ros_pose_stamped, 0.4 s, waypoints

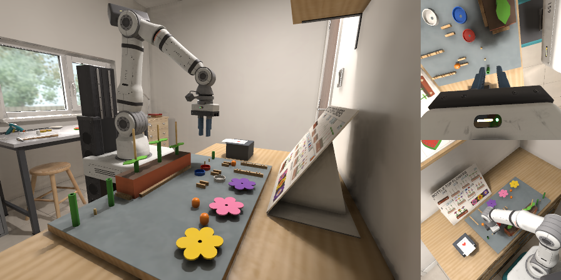R 408 50 140, 0 -1 -100, -98 20 0, 26. Camera 748 -665 281, -39 90 -21, 91 40 2
pose: {position: {x: 0.4084, y: 0.0501, z: 0.1401}, orientation: {x: 0.634, y: -0.774, z: 0.003, w: 0.005}}
gripper: {position: 0.0258}

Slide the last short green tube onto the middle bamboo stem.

pose: {position: {x: 0.4324, y: 0.0939, z: 0.0884}, orientation: {x: 0.604, y: -0.797, z: -0.002, w: 0.000}}
